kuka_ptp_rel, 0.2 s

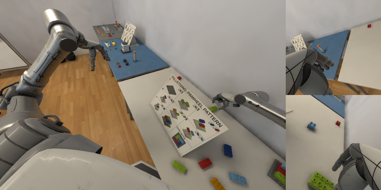R joints 56 54 -69 77 83 -37 -7, 755 -309 56, 0 0 -100, 78 62 0, 30, tips 13 18 134, 16 83 135, 7 47 80, -11 44 71. L joints 13 70 20 133 71 -99 38, 495 459 366, 0 0 -100, -100 0 0, 104, tips 9 10 133, 25 -112 135, 7 -113 135, -11 -113 131. Torso joints 728. Base. Camera 127 33 665, 61 27 -75, 40 -91 0

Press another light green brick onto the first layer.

R: PTP_REL {A1 -0.03, A2 0.04, A3 0.07, A4 -0.12, A5 0.19, A6 -0.03, A7 -0.27}
R: GRIP(30.5)
